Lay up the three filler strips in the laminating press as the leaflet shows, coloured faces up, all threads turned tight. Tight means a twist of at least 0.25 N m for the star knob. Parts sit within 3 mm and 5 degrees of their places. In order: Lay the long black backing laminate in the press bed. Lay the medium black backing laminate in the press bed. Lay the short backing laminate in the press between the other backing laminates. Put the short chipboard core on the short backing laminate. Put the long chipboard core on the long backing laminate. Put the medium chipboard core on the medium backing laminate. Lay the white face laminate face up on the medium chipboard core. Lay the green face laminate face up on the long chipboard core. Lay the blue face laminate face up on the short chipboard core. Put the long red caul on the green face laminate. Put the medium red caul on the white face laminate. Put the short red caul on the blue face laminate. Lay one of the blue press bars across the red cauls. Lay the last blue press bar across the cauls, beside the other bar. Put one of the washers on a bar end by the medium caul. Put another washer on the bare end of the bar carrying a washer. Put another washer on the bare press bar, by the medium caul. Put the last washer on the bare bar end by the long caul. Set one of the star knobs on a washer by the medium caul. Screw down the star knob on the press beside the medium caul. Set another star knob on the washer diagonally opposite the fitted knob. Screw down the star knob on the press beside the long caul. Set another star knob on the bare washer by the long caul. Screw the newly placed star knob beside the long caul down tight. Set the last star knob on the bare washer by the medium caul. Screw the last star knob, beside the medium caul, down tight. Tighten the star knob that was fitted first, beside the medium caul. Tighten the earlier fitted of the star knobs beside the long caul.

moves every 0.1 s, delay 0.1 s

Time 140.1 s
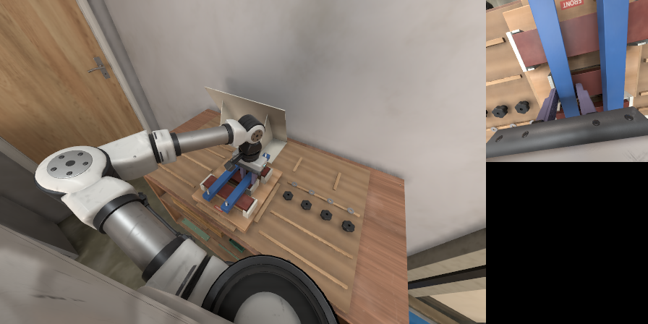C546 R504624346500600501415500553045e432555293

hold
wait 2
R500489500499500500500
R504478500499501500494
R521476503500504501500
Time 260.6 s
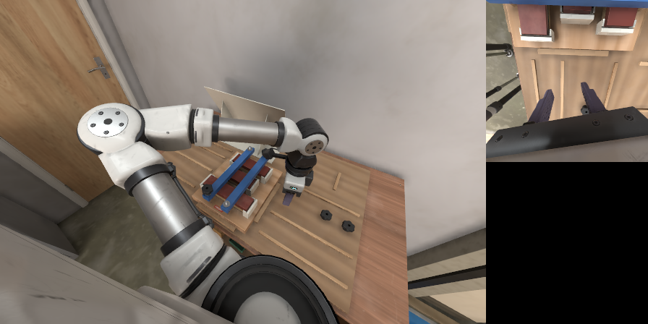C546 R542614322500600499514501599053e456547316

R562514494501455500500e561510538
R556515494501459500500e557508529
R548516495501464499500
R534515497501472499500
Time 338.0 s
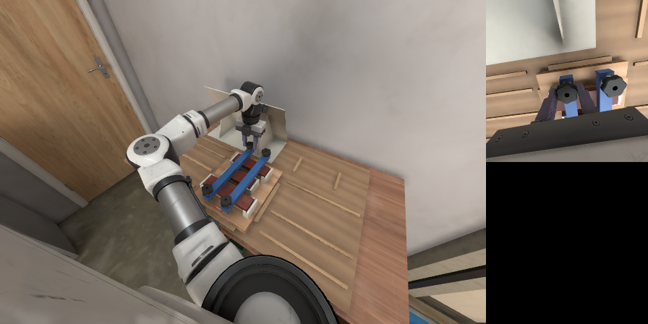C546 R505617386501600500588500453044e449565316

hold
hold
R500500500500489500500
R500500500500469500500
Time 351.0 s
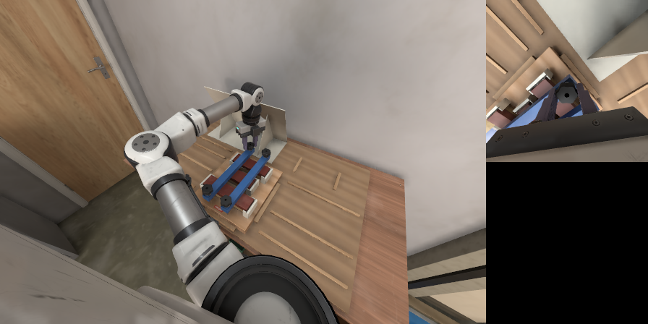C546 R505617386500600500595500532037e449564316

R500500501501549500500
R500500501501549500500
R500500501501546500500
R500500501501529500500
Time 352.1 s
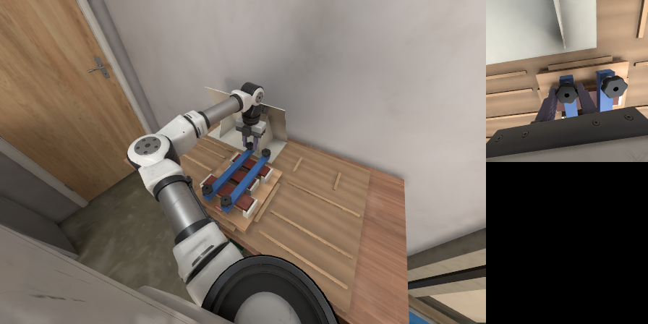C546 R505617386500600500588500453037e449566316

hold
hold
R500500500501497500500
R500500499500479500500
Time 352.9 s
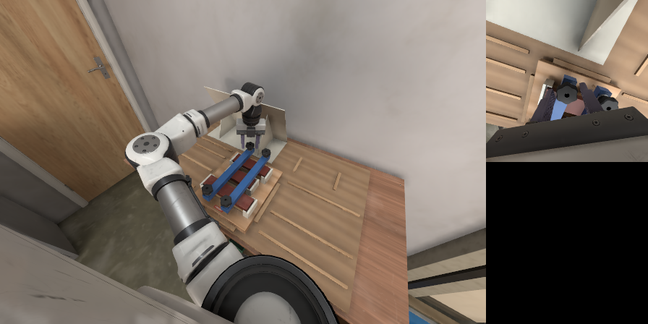C546 R505617386500600501598500519048e449564316

R500500500500451500500e501500501
R500500500500451500500
R501501500500451499500
R500500500500450499500
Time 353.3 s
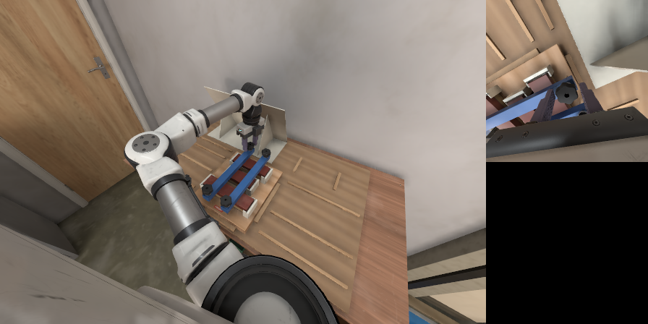C546 R505617386500600501559499581048e449563315

R500500500500450500500
R500500500500451500500
R500500500500451499500
R500500500500451499500
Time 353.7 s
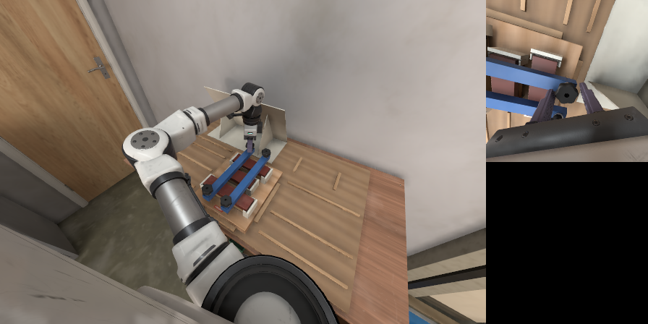C546 R505617386500600501488499599048e449560315

R500500500499454500500
R500500500500471500500
R500500500500490500500
hold
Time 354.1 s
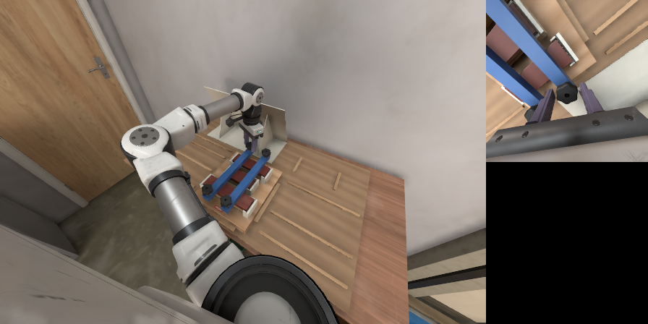C546 R505617386500600500447500585048e450559315

R500500500500500500480
hold
hold
hold
hold
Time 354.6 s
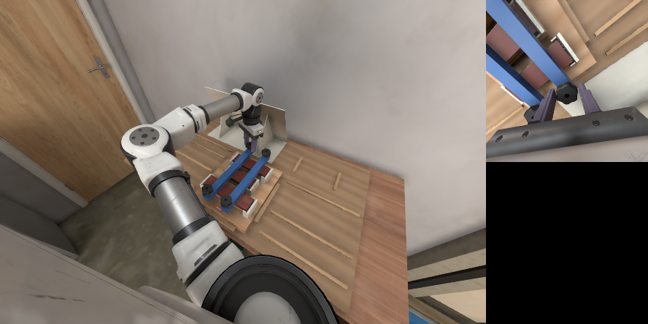C546 R505617386500600500447500584037e450559315

hold
R500500500500504500500
R500500500500520500500
R500500500500536500500
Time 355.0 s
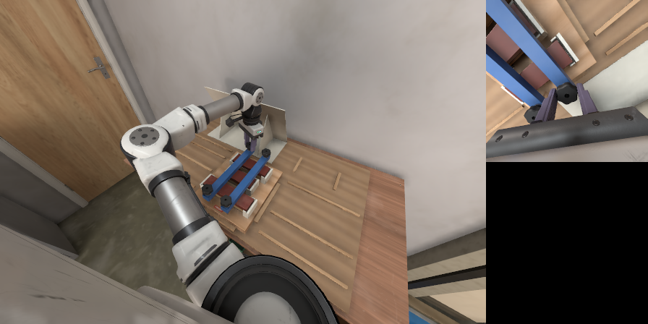C546 R505617386500600500452500588037e450559315

R500500500500544500500
R500500500500546500500
R500500500500546500500
R500500500500544500500
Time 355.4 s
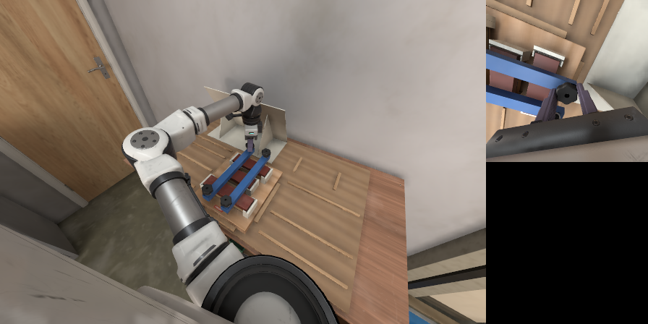C546 R505617386500600500515500599037e449562315

R500500500500535500500
R500500500500526500500
R500500500500522500500
R500500500501521500500
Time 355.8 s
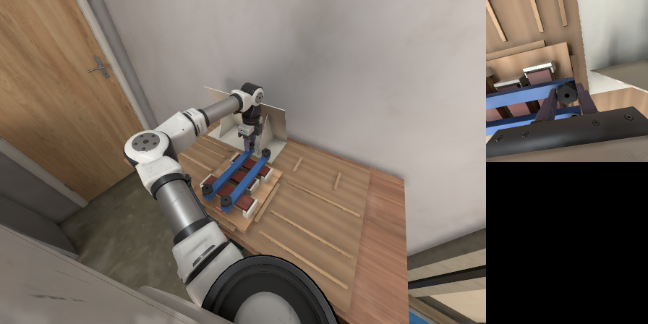C546 R505617386500600500560500580037e449563316

R500500500501521500500
R500500500501521500500
R500500500500516500500
R500500500500510500500
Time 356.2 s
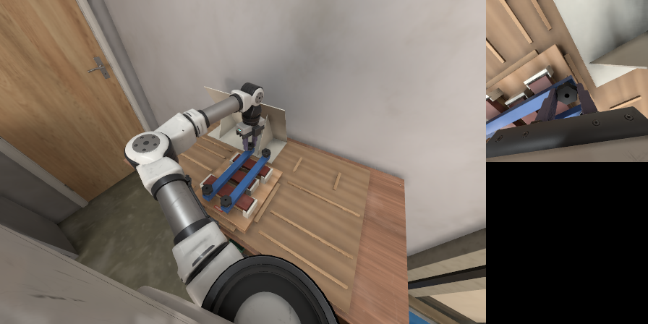C546 R505617386500600500581500559037e449564316

R500500500500508500500
R500500500500508500500
R500500500501508500500
R500500500501508500500
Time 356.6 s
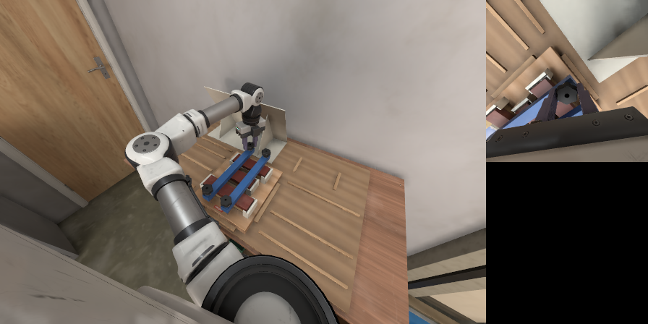C546 R505617386500600500587500550037e449564316

R500499500500508500500
R500499500500508500500
R500499500500508500500
R500499500500507500500
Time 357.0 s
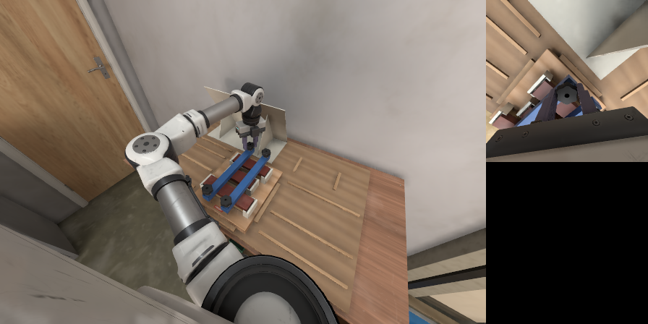C546 R505617386500600500591500540037e449564316

R500499500500507500500
R500499500500508500500
R500499500500509500500
R500499500500508500500
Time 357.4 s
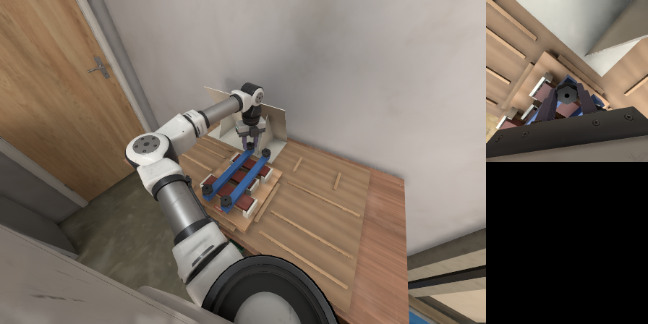C546 R505617386500600500595500531037e449565316

R500499500500508500500
R500499500500508500500
R500499500500508500500
R500499500500508500500
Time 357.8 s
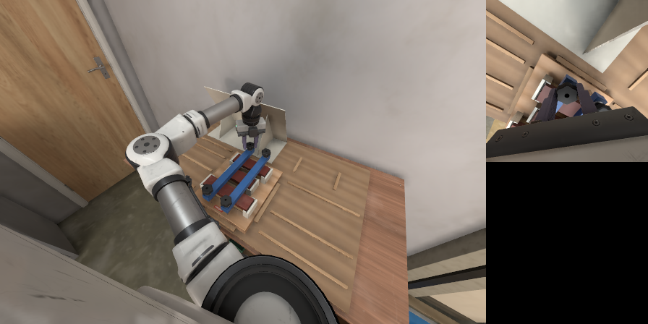C546 R505618386500600500598500521037e449565316

R500499500500508500500
R500499500500508500500
R500499500500508500500
R500499500500508500500
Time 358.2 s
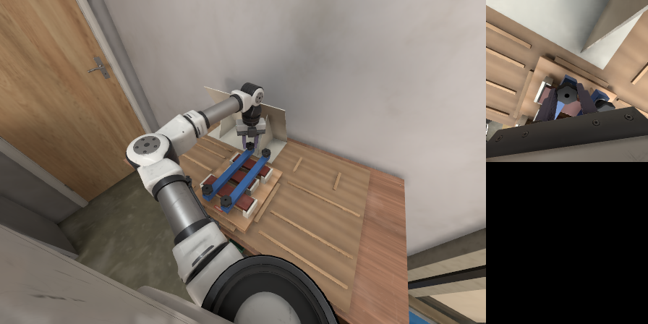C546 R505618386500600500599500511037e449565316

R500499500501509500500
R500499500501509500500
R500499500500508500500
R500499500500508500500
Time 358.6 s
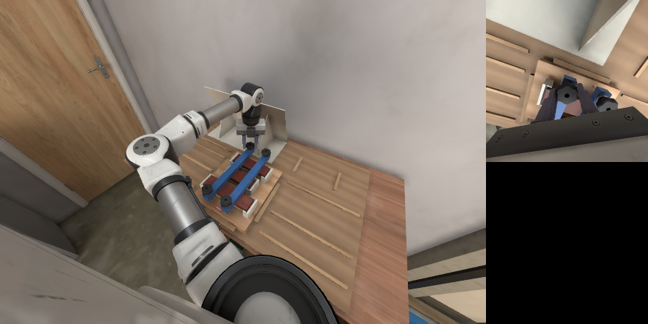C546 R505618386500600501600500500037e449565316

R500499500500508500500
R500499500500509500500
R500499500500509500500
R500499500500508500500
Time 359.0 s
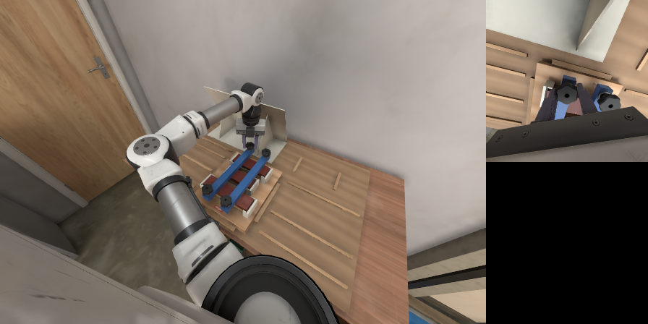C546 R505618386500600500599500490037e449566316

R500499500500508500500
R500499500500509500500
R500499500500509500500
R500499500500508500500
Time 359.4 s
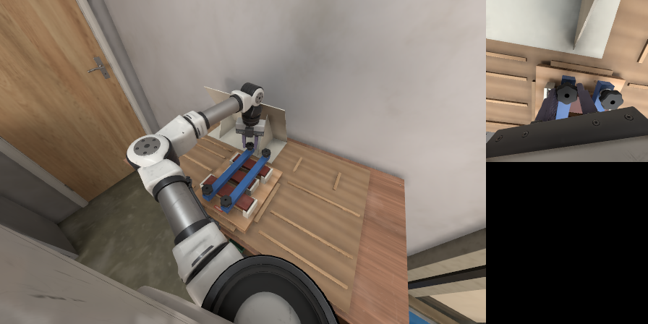C546 R505618386500600500598500480037e449566316

R500500500500498500500
hold
hold
hold
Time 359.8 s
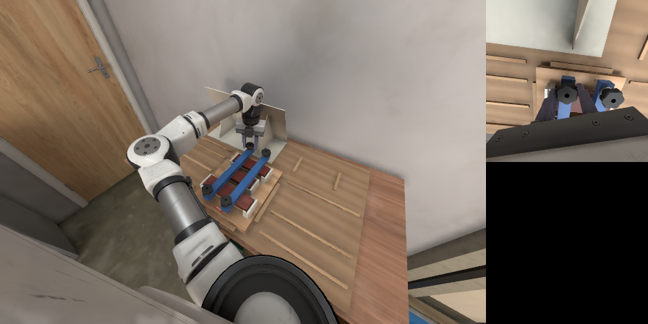C546 R505618386500600500598500479037e449566316

hold
R500500500500502500500
R500500500500505500516
R500500500500506500500
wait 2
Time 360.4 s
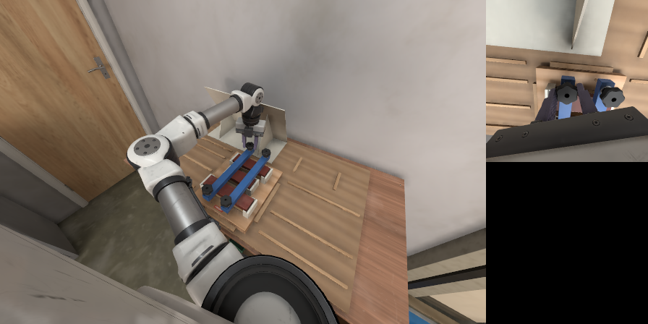C546 R505618386500600500597500475037e449566316

hold
hold
hold
hold
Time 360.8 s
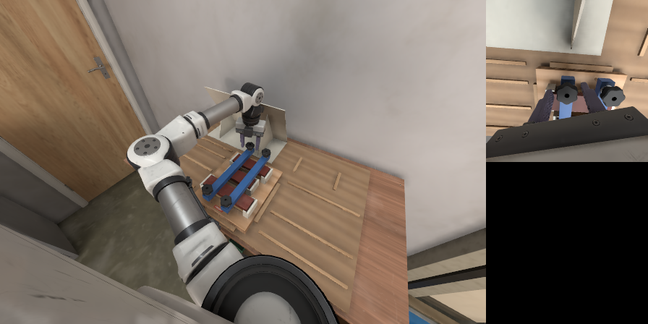C546 R505618386500600500596500474053e449566316

R500488500
R500477499500497500500
R500477495500484500500
R500484490499469500500
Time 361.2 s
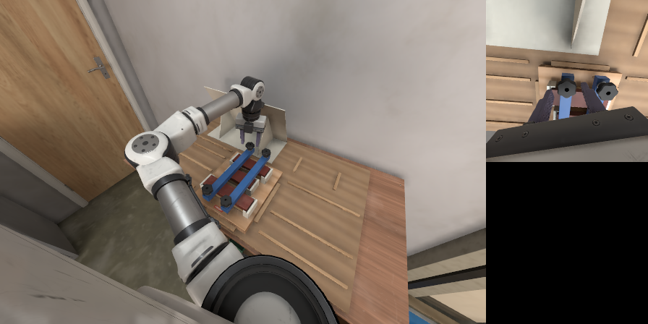C546 R505610385500600500599500484053e449562315

R501491486499459500500
R502495484500455500500
R504497484500453500500
R506497485500453500500
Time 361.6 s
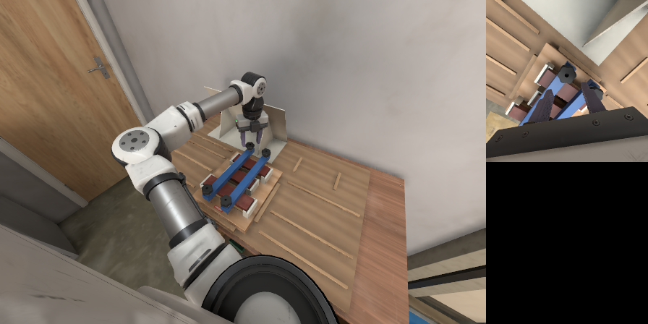C546 R506607378500600500588500547053e447558312

R509498487500453500500
R512499488499453500500
R514500491499453500500
R516501495500453500500
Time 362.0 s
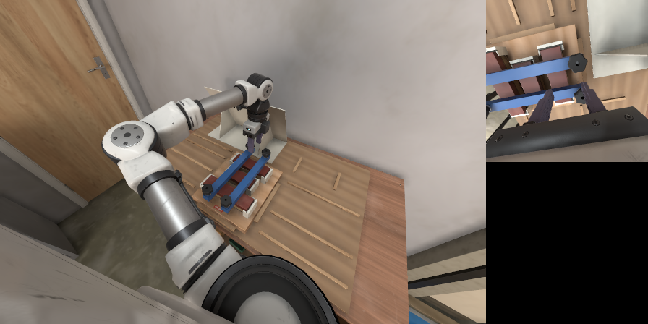C546 R511607374500600500536500593053e447553311

R516501498500453500500
R517502500500453499500
R516504502500455499500
R514505504500457500500
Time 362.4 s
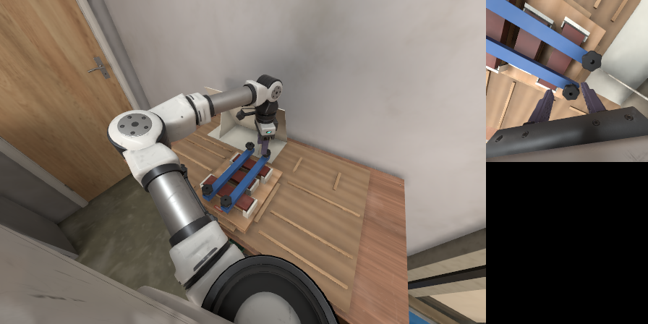C546 R518608374500600500467500594053e452548313

R511506504500462500500
R508507504500469500500e504509507
R504512502500479500500e500517507
R502517501500488500500
